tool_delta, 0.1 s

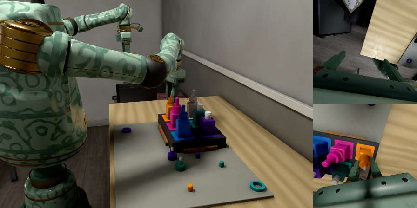R 56 316 982, 0 100 0, -55 -1 83, 29. L -158 196 1328, 1 100 0, 24 0 -97, 110. Base. Camera 449, -1 33 94, 100 2 0

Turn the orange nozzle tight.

R500500500500500523485 L500500500
